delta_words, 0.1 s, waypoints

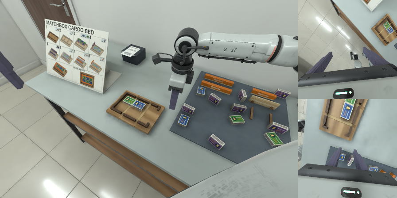R 106 439 380, -1 100 0, 31 0 95, 49. L -380 218 223, 0 100 0, 93 0 38, 128. Base. Head -22 48. Camera 524, 0 74 67, 100 0 0

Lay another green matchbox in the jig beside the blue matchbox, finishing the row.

R right 26 near 6 ccw 3 L right 1 up 1 tipaway 0 B500500500 E499500
